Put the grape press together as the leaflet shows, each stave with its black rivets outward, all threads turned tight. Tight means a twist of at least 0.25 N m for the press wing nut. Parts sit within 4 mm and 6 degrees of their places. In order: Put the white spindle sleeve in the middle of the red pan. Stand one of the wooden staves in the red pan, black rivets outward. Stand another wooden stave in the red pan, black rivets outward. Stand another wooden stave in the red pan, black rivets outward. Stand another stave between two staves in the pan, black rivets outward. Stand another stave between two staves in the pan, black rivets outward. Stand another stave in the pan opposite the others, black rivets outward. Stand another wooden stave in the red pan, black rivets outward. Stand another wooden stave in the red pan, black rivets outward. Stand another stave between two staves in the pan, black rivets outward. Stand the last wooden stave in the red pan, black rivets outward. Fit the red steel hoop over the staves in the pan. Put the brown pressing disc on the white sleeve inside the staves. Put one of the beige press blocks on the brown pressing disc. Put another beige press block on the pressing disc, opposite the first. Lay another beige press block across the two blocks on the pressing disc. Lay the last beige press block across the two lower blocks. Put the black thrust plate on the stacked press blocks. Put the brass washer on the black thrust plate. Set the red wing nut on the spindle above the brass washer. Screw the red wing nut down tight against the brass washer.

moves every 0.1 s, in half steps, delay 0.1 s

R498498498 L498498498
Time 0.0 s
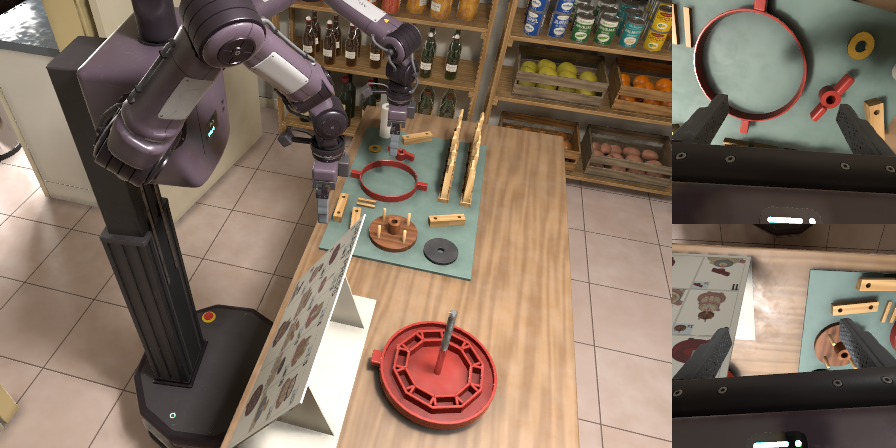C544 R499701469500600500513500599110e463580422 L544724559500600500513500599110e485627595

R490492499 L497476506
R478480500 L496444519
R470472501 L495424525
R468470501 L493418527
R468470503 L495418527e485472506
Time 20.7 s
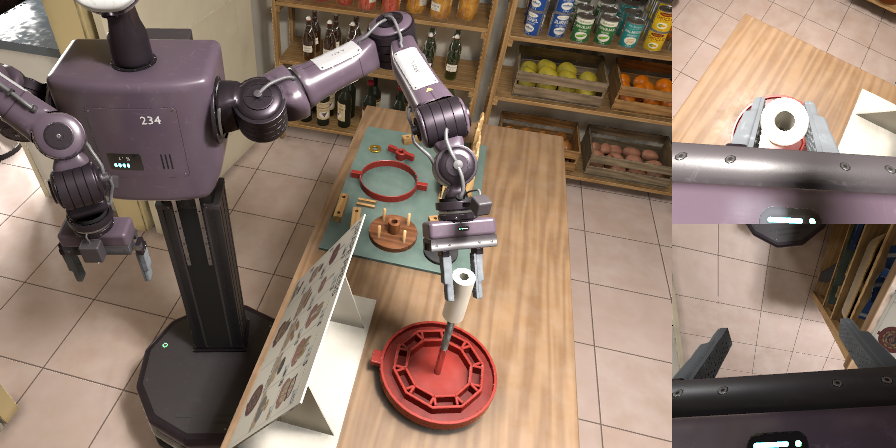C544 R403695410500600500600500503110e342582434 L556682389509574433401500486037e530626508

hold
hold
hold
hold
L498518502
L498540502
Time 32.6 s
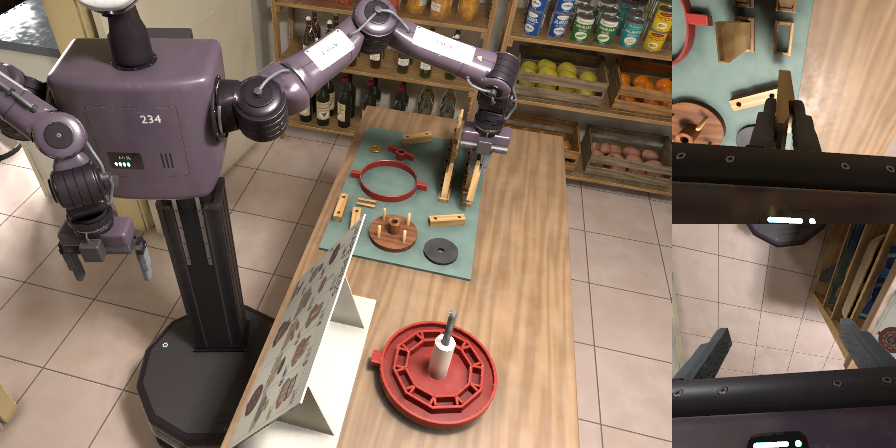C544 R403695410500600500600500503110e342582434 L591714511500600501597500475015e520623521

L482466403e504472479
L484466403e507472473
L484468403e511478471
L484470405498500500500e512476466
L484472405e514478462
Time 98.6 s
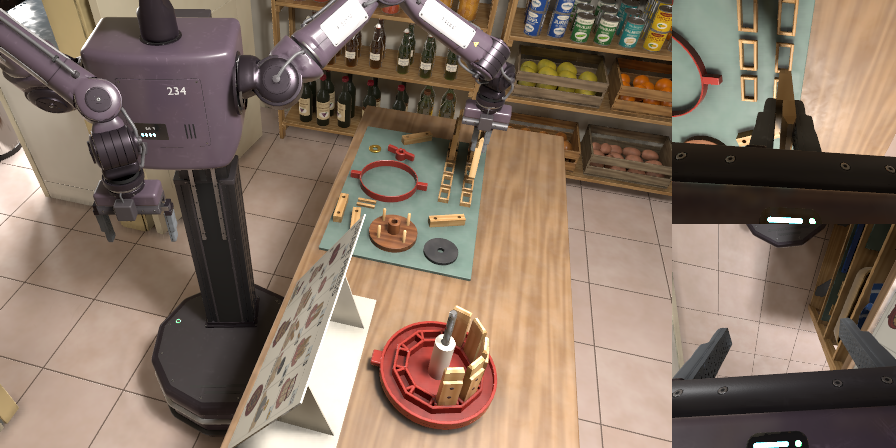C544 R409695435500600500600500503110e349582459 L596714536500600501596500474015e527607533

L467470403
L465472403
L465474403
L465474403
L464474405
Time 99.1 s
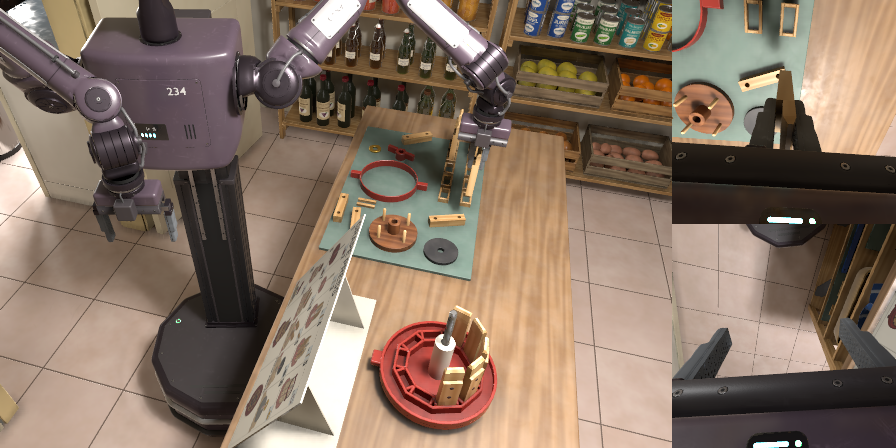C544 R409695435500600500600500503110e349582459 L587706505500600501596500474015e522598528

L462476406
L462476406
L460476404
L460478404
L460478404e524514481
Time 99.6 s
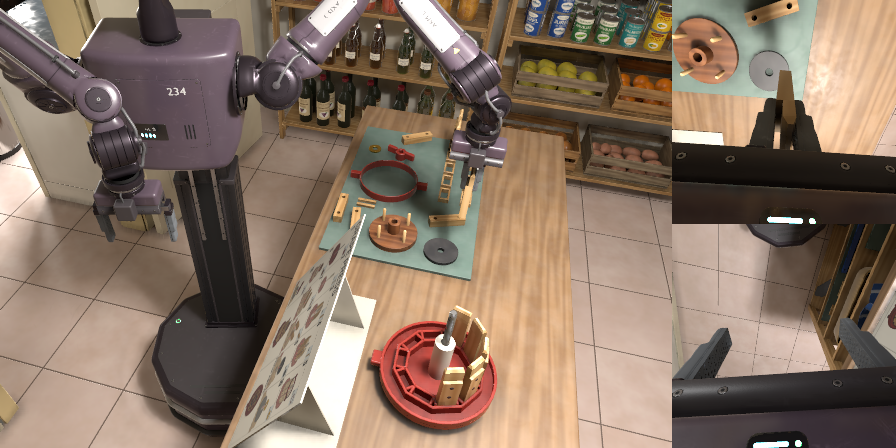C544 R409695435500600500600500503110e349582459 L577700480500600500596500474015e522596524

L458478406e528518479
L458478406
L456480406
L454480404
L454480406
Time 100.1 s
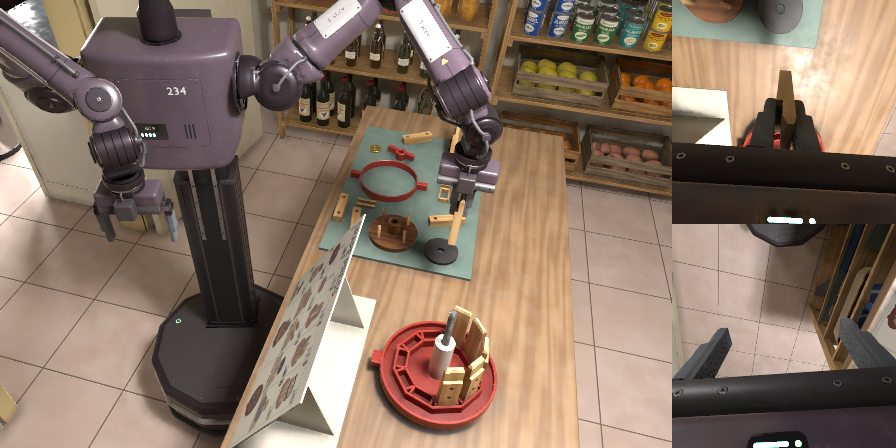C544 R409695435500600500600500503110e349582459 L566695453500600500596500474015e528599516

L452480409
L452482409e509502431
L450484407e502498423
L450484407e495498420
L450484409e487496419
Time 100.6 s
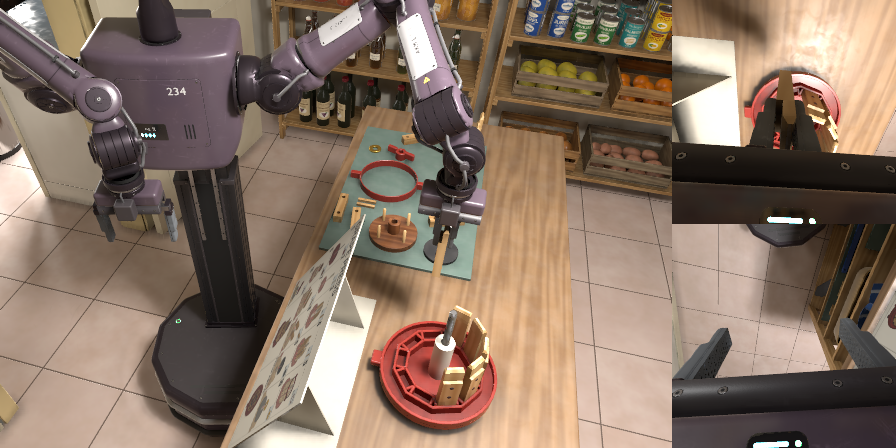C544 R409695435500600500600500503110e349582459 L553690427500600501597500474015e532600499

L448486409
L446492413
L449498421
L459508440
L472514461
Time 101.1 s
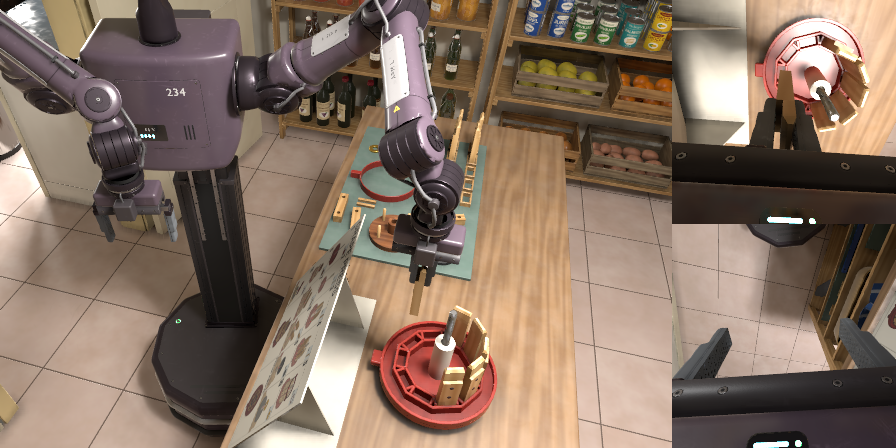C544 R409695434500600500600500503110e349582459 L540689402500600501596500474015e526599477

L486510483
L496500496
hold
hold
hold
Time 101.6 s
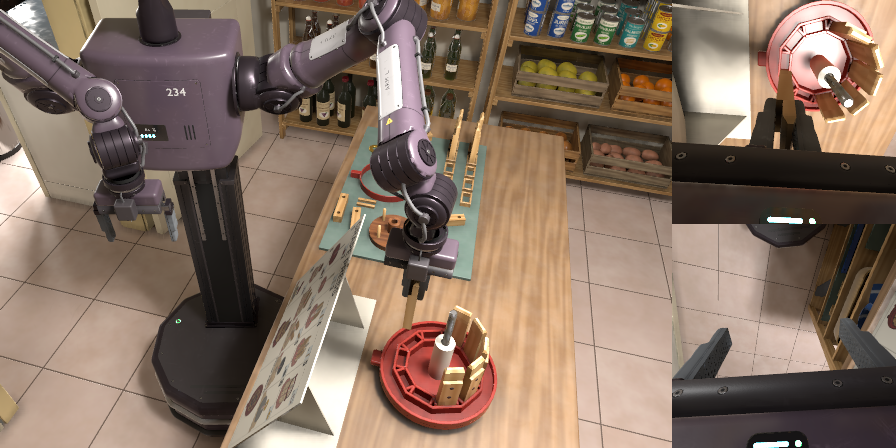C544 R410695435500600500600500503110e349582459 L537691398499600500596501474015e525600472

hold
L498520504500498498500
L500546504
L500566504
L500574502
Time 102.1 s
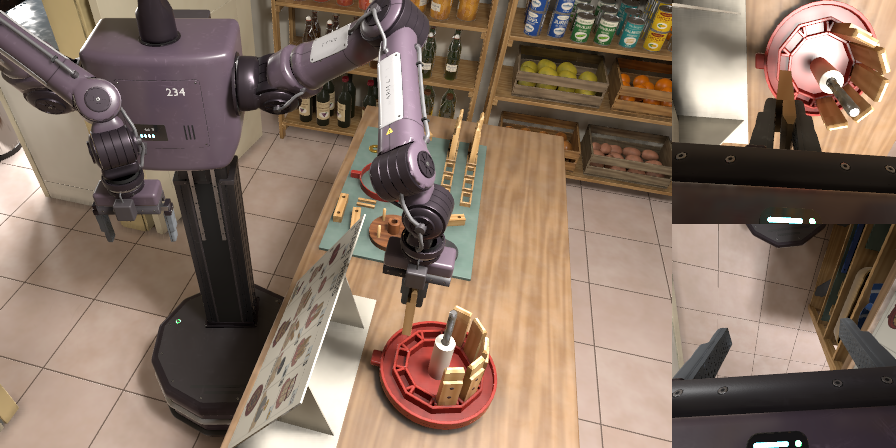C544 R409695435500600500600500503110e349582459 L538698398500600500597500475015e526602471

L498576502
L498572504
L496556504
L496540502
L498528502
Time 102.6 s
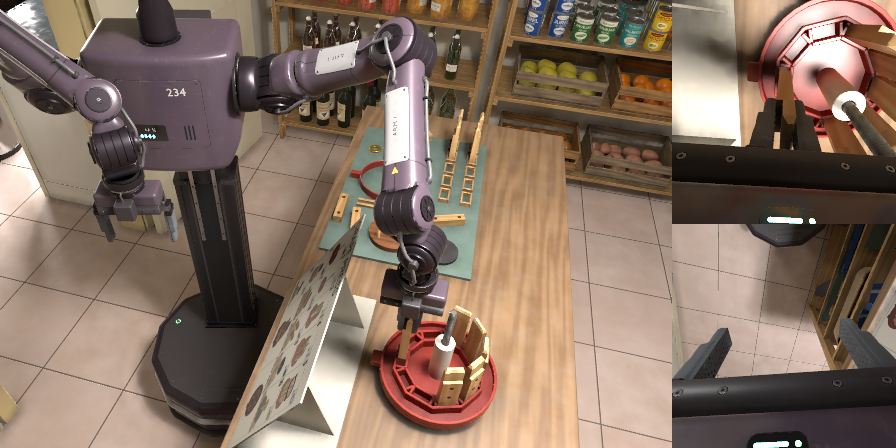C544 R409695435500600500600500503110e349582459 L538717398500600500597500475015e530611466

L498520502
L498514502
L498514502
L498518504
L498520504
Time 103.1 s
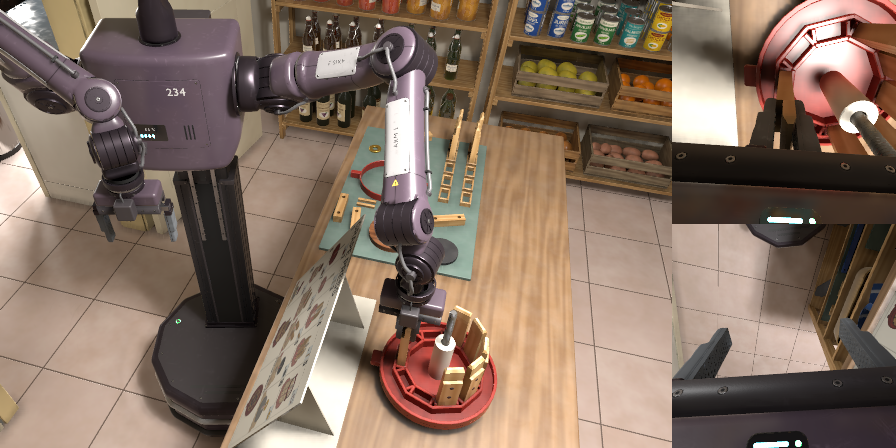C544 R409695435500600500600500503110e349582459 L538723398500600500597500474015e531614465

L498518504
L498512502
L498504502
hold
hold
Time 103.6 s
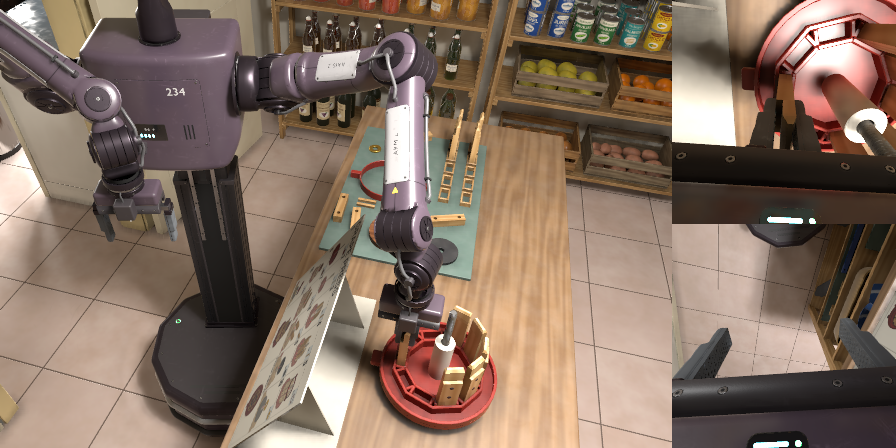C544 R409695435500600500600500503110e349582459 L538727398500600500597500474015e531616463

hold
L498504504500500500514
hold
hold
hold
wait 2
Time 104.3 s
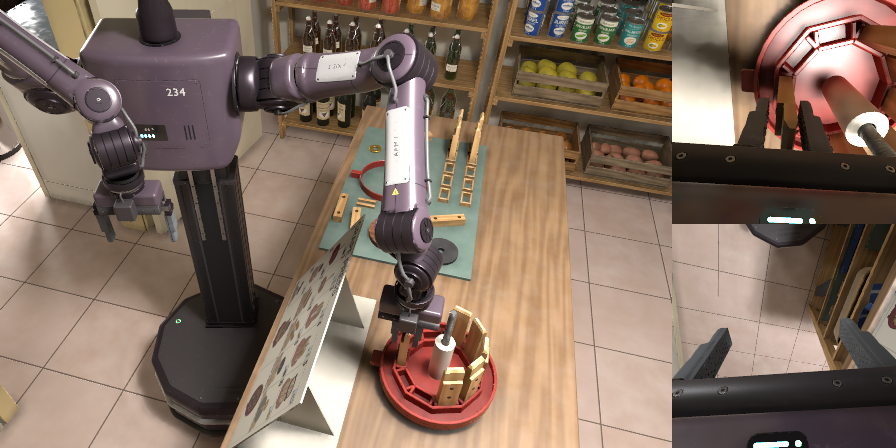C544 R410695434500600500600500503110e349582459 L538728399500600500597500474029e531616463

L496482502
L498462502
L498448502
L498444502
L501444506
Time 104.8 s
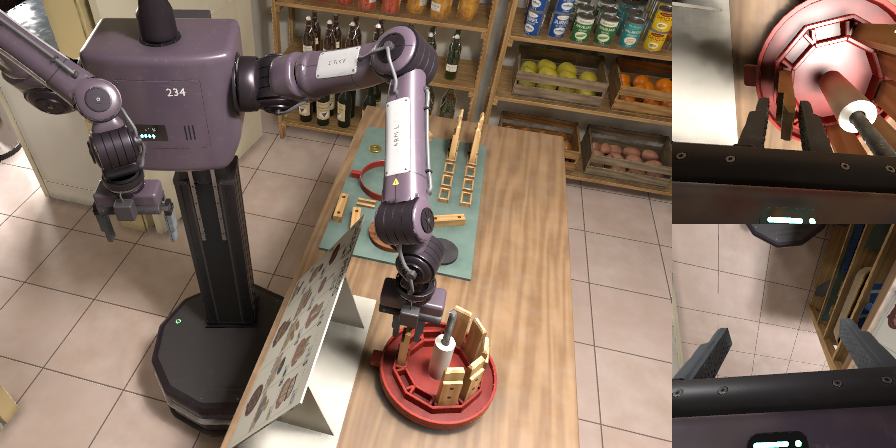C544 R409695435500600500600500503110e348582459 L538721398500600500597500475029e531613465

L507446511e491474513
L523454528
L544466550
L560476570
L567482579
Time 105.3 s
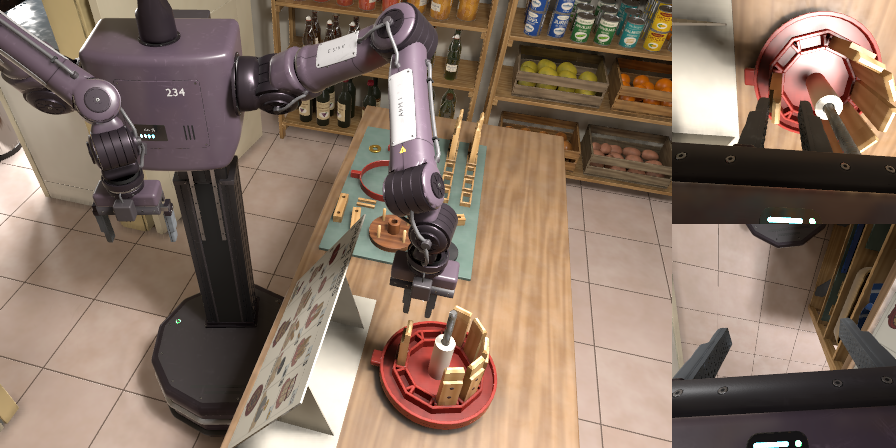C544 R409695434500600500600500503110e349582459 L543708404500600500597500474029e532607474

L564488586500500500504
L560490588e511496563
L556492589
L554492591
L552494593
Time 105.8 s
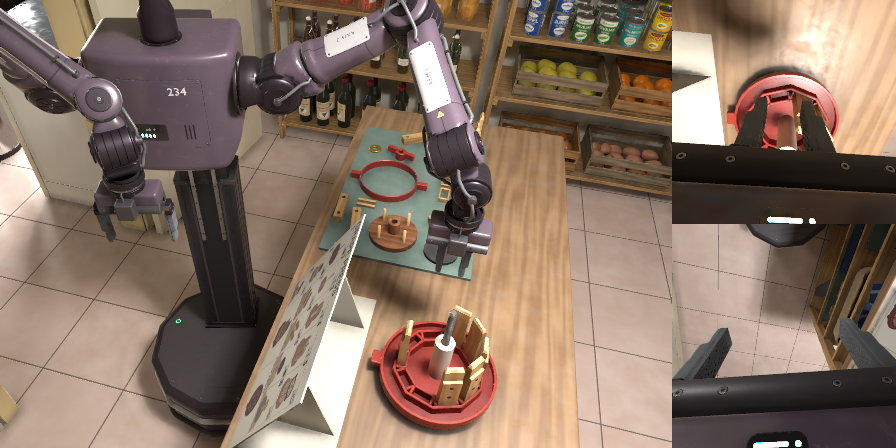C544 R410695435500600500600500503110e348582459 L561705427500600499597500474033e536607494

L548494595
L547496598
L545496598e482480538
L541496600
L539496600
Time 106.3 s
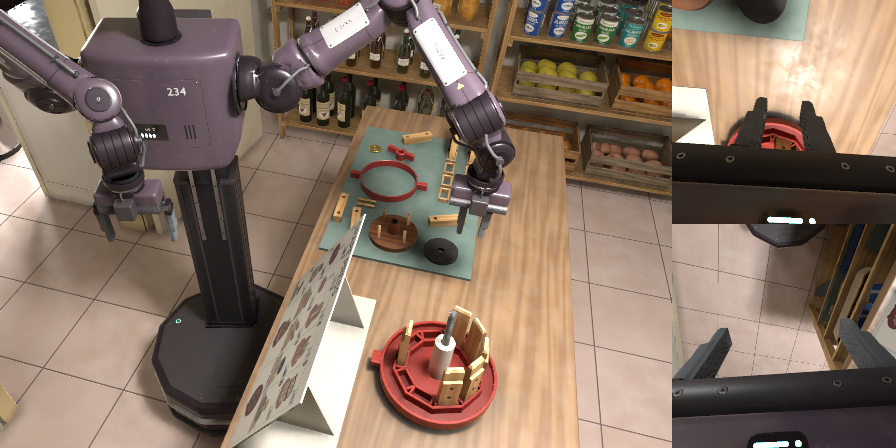C544 R410695435500600500600500503110e348582459 L575704453500600499597500474033e533603510

L537498601
L533500601
L531500601
L529498603
L525498604
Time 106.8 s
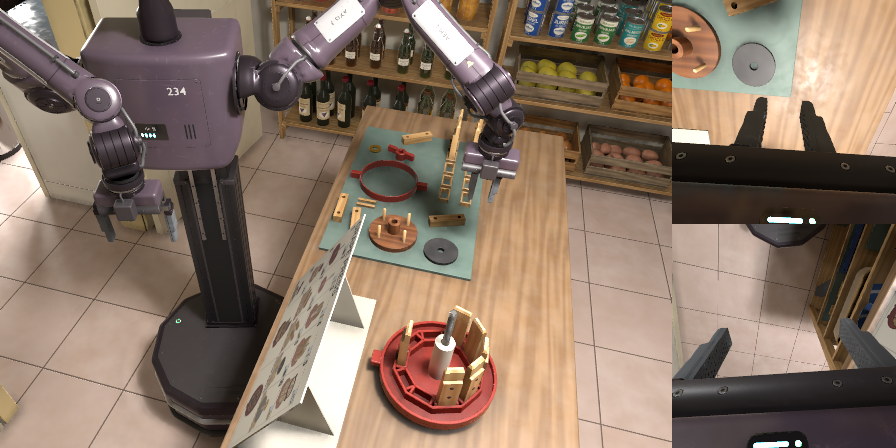C544 R409695435500600500600500503110e349582459 L586705481500600499597500474033e528600520

L521500604
L519502605
L517502607
L514502607
L512502607
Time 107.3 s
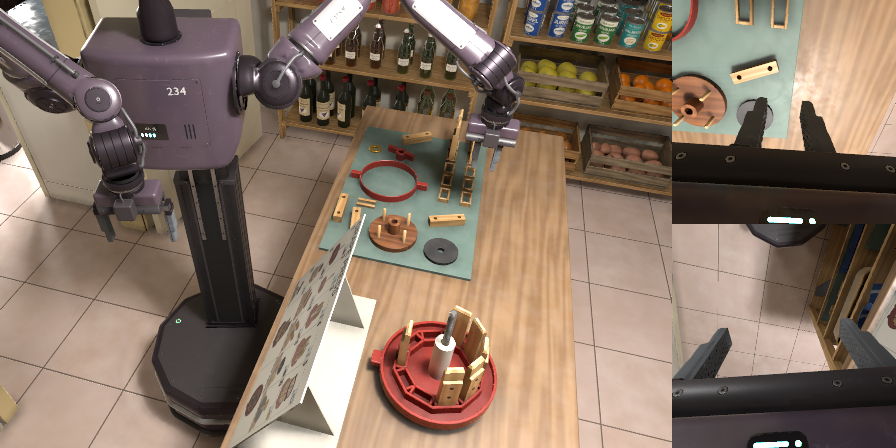C544 R409695435500600500600500503110e349582459 L592705510500600500597500474033e524599527

L507504606
L503504606
L501506606
L499506607
L495508607
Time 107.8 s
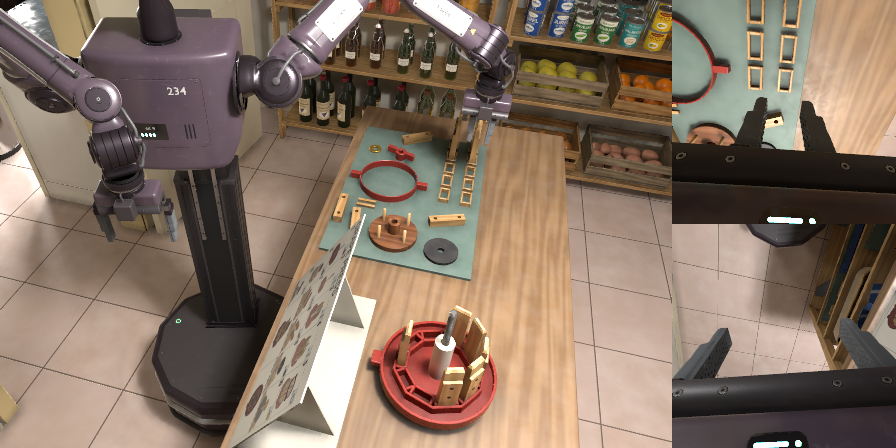C544 R409695435500600500600500503110e349582459 L595707543500600500597500474033e523603534

L491510608
L489514604
L484516598
L485520582
L486522560
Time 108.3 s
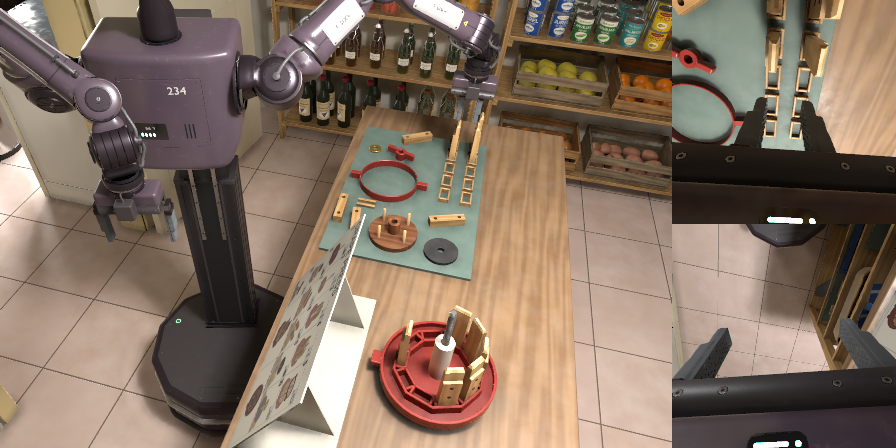C544 R409695435500600500600500503110e349582459 L593711568500600499597500474033e523608540

L490518535
L495508513
hold
hold
hold
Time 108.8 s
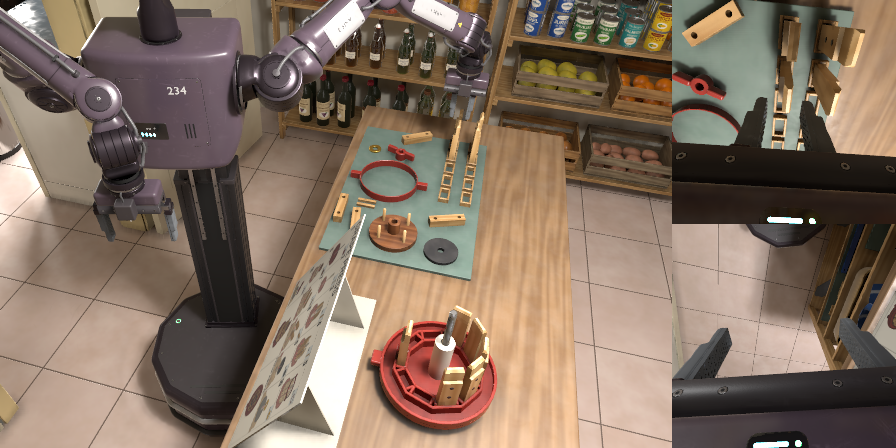C544 R409695435500600500600500503110e349582459 L591715577500600500597500474033e523612543

hold
L498516502
L498534502500498500500
L498542500
L498542502
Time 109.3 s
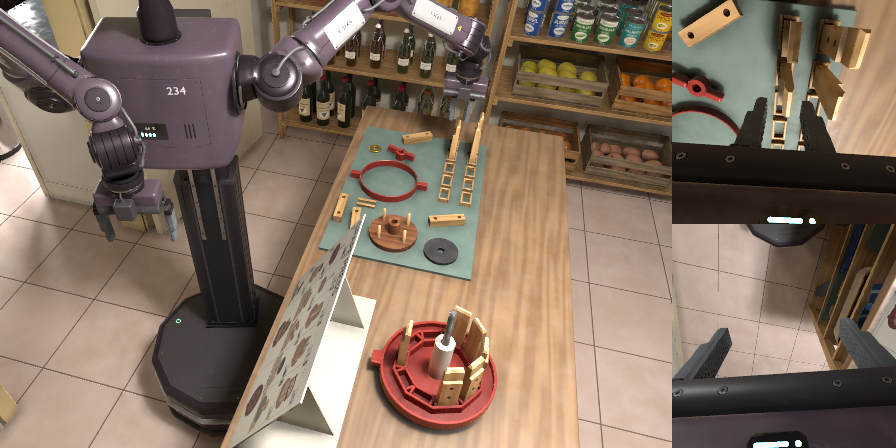C544 R409695435500600500600500503110e349582459 L591718577500600500597500475033e524615544

L498542502
L498540500
L498532500
L498522500
L496510502
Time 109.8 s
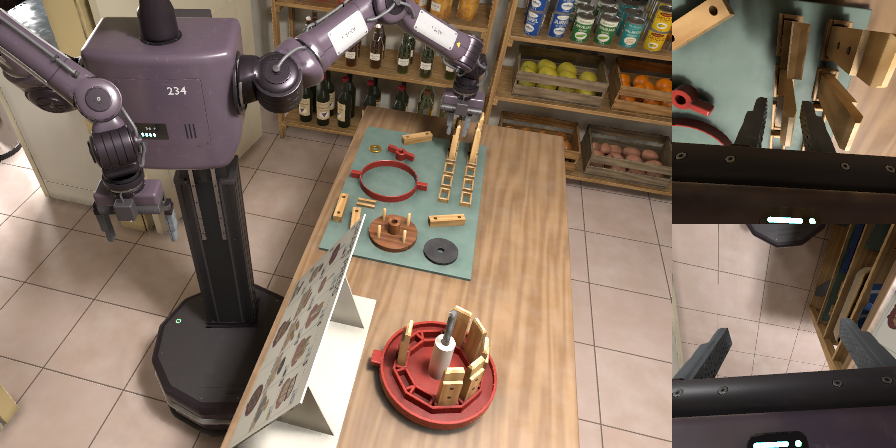C544 R409695435500600500600500503110e349582459 L591730577500600500597500475033e527622545

hold
L498498500
L498498500500500498467
hold
hold
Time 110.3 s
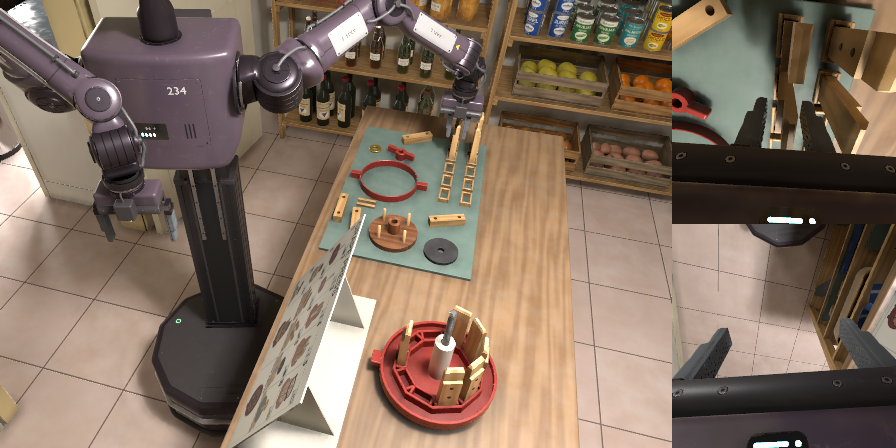C544 R409695435500600500600500503110e349582459 L591731577501600500597499475033e527623546

L498500500
hold
hold
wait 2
L498478500
L500454498500500500500
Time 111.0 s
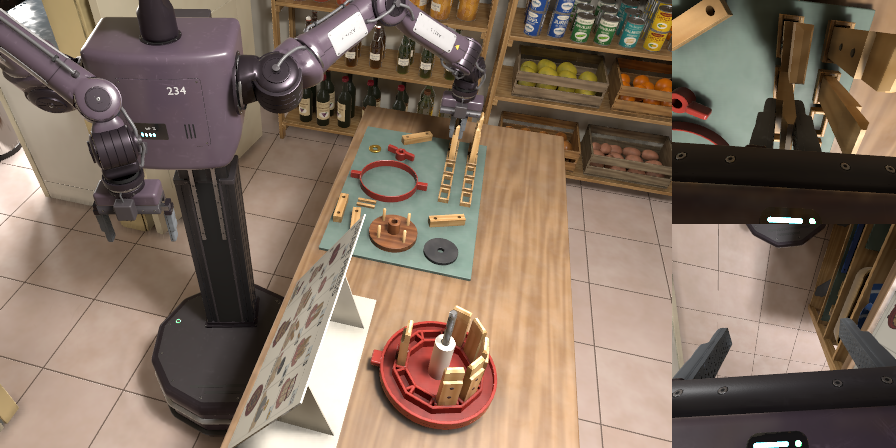C544 R409695435500600500600500503110e349582459 L591731577501600500597499475015e527623546

L504444483500498500500
L508446461500494500500
L511452432500492500500
L510460408500492502500
L505468399500492502500
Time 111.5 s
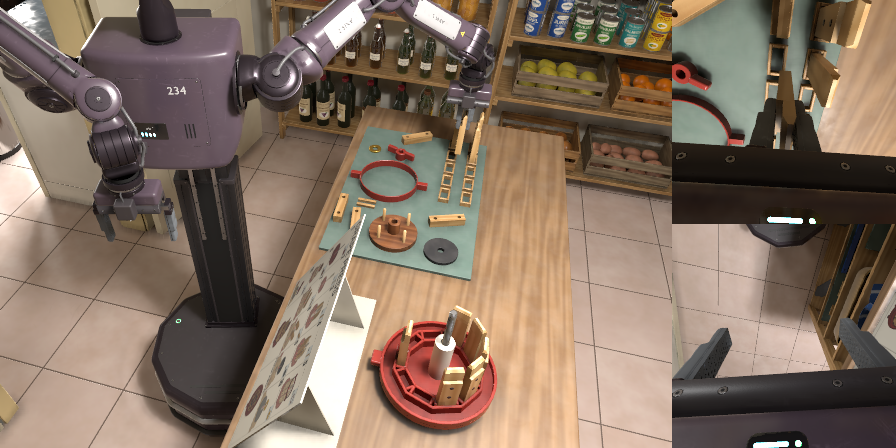C544 R409695435500600500600500503110e349582459 L593718568501600500598499479015e525613542

L497472398498490500500e493464475
L491472396498490500500e491466477
L485474397500490500500
L483476397498490500500
L481478397498492500500
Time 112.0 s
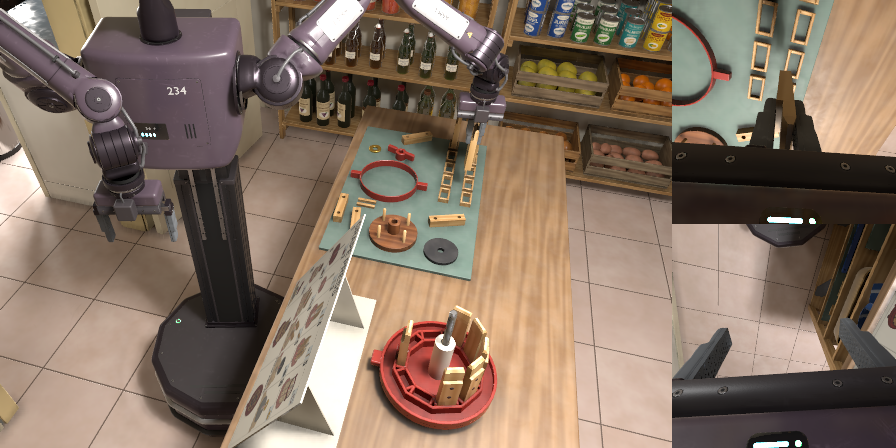C544 R409695435500600500600500503110e349582459 L593711539500600501599500488015e522603535

L479478398500492500500
L475478398500490500500
L473478398498490500500
L471480399498492500500
L469480399498492500500
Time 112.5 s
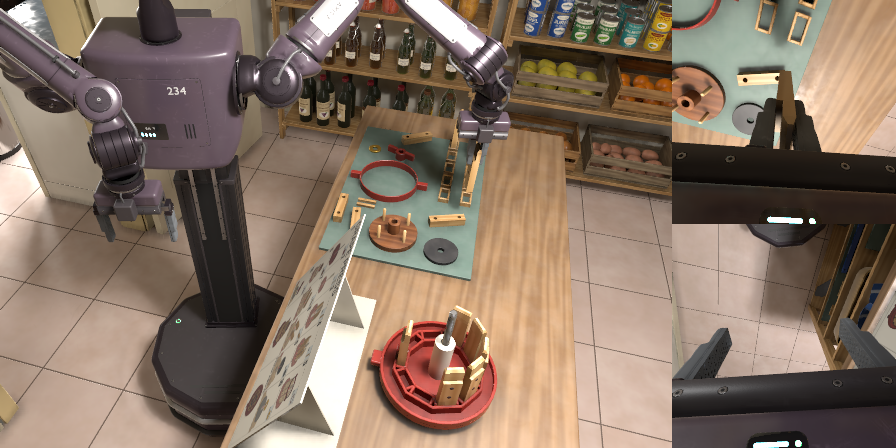C544 R409695435500600500600500503110e349582459 L587705510501600501600499497015e521599532

L467480401500490500500
L467482401500490500500
L465482399498490502500
L463482399498492502500
L463482401500492500500
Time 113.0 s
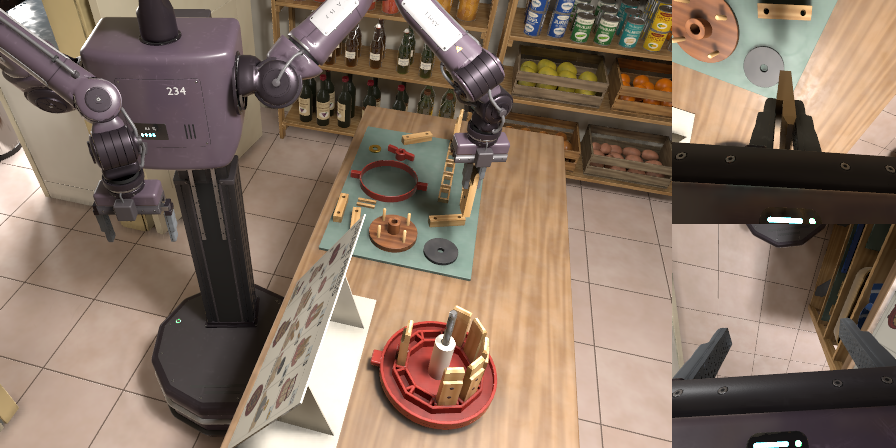C544 R409695435500600500600500503110e349582459 L579700481500600500600500506015e524599526

L461482404500490500500
L459482402498490500500e523508451
L459482402498492500500
L459482402500492500500
L458484404500490500500
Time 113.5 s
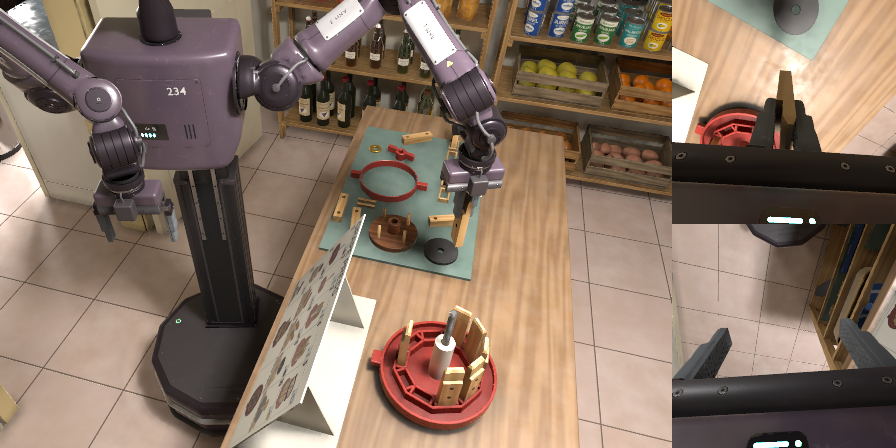C544 R409695435500600500600500503110e349582459 L568695453500600500599500515015e531601515

L458486404498490500500
L458484404498490500500e508506425
L456484404498490500500e497498416
L454484404498492500500
L451486403498492500500
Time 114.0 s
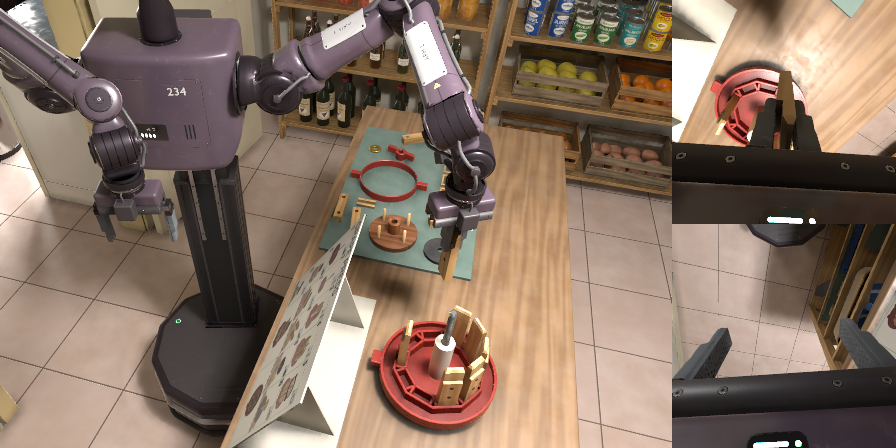C544 R410695435500600500600500503110e349582459 L557692425500600501597499525015e534603495

L451488403498492498500
L452488405498492500500
L452492411498492500500
L455496416498492500500
L463504434500492500500
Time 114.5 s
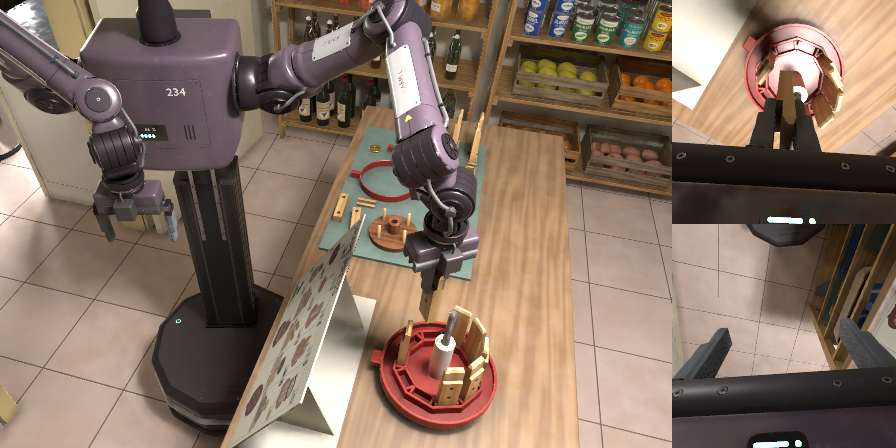C544 R409695434500600500600500503110e349582459 L545689398500600501595499533015e526602471

L473510455
L486506479498498500500
L496498496
hold
hold
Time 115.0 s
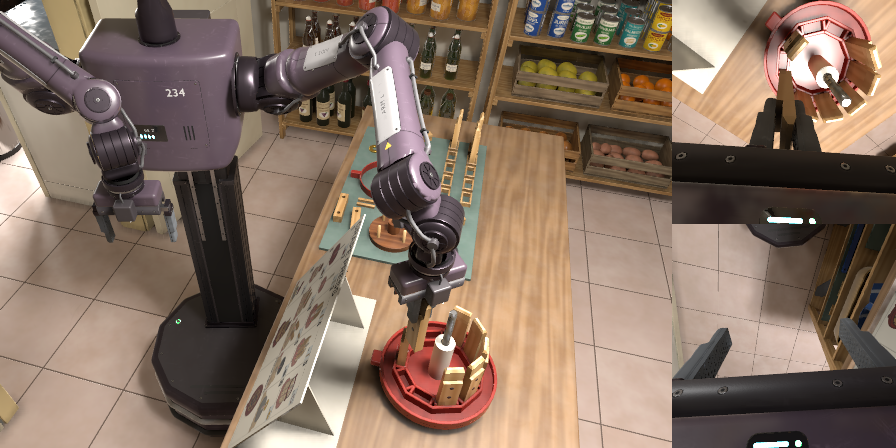C544 R409695434500600500600500503110e349582459 L539691387500600500593500537015e521604461

hold
hold
L494520503
L494546505
L496564504498500498500
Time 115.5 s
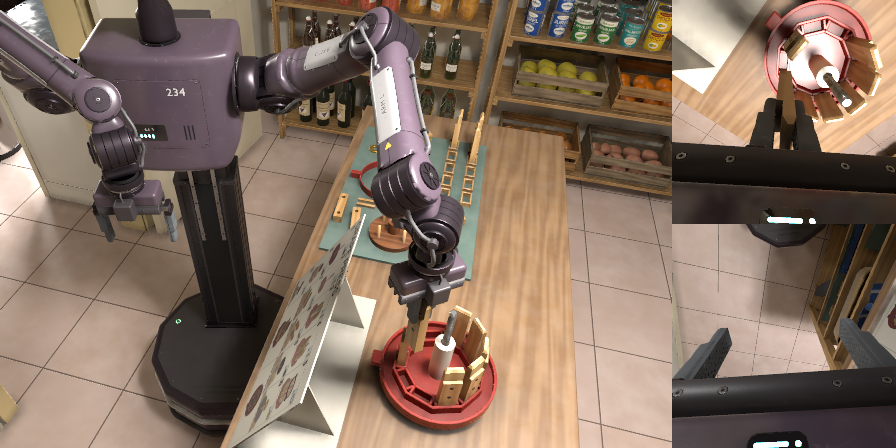C544 R409695435500600500600500503110e349582459 L538693387500600500593500536015e521605460

L498572504
L498576504
L498572502
L498556502
L498542502
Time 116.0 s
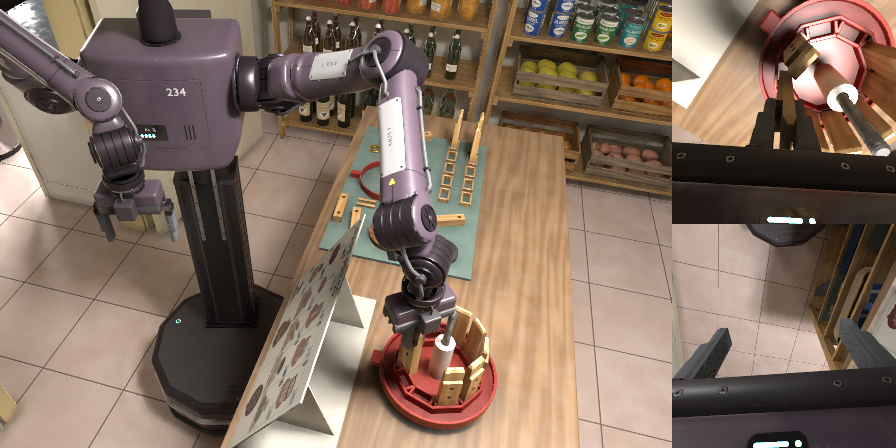C544 R410695435500600500600500503110e349582459 L538715387501600500593499536015e526615457

L496528502
L496518504
L498514502
L498514502
L500518504
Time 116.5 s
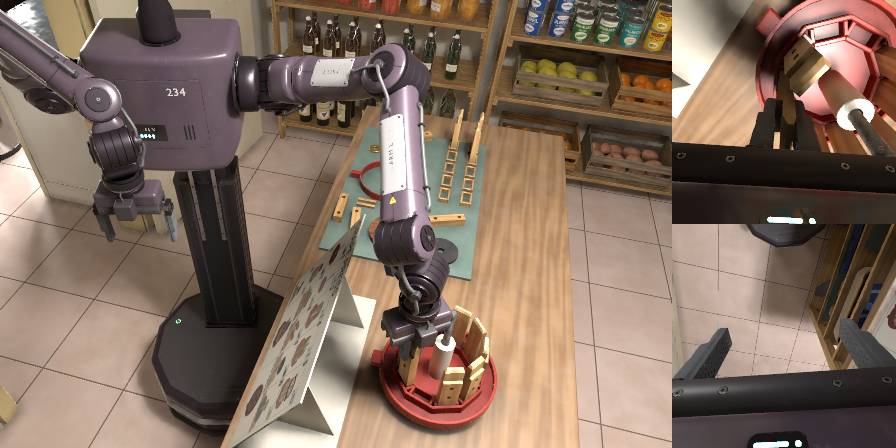C544 R409695435500600500600500503110e349582459 L538722387500600499593500536015e527618456

L500520504
L500518504
L500512502
L498506504
hold
